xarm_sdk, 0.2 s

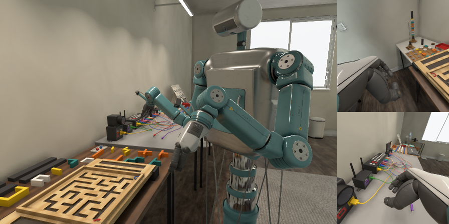R 266 -591 163, 34 -43 -83, -79 -61 -1, 24, tips 16 27 124, 21 66 125, 4 66 125. L 540 238 190, 32 -27 -91, -65 -76 0, 10, tips 17 -29 106, 17 -65 108, 7 -44 74. Base. Camera 810 702 436, -48 -86 -18, -87 49 0
right.set_servo_cartesian([265.5, -590.7, 163.0, -179.6, -33.4, -52.6])
right.set_gripper_position(215)
right.move_thumb(15.7, 26.9, 124.3)
right.move_index(21.0, 66.0, 125.1)
right.move_middle(3.8, 66.3, 124.9)
left.set_servo_cartesian([539.7, 238.3, 189.7, 180.0, -25.1, -40.2])
left.set_gripper_position(85)
left.move_thumb(17.2, -29.4, 106.4)
left.move_index(17.5, -64.7, 108.1)
left.move_middle(6.6, -43.5, 74.3)
base.move(0.0, 0.0, 0.0)

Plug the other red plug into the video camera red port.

right.set_servo_cartesian([265.8, -590.9, 163.3, -179.6, -33.3, -52.6])
right.set_gripper_position(223)
right.move_thumb(15.1, 25.0, 124.8)
right.move_index(20.5, 68.9, 126.1)
right.move_middle(3.8, 64.3, 124.0)
left.set_servo_cartesian([539.5, 238.0, 190.0, 180.0, -25.1, -40.2])
left.move_thumb(17.1, -30.0, 106.0)
left.move_index(17.4, -64.4, 108.0)
left.move_middle(6.6, -43.6, 74.4)
base.move(0.2, -0.1, 0.0)
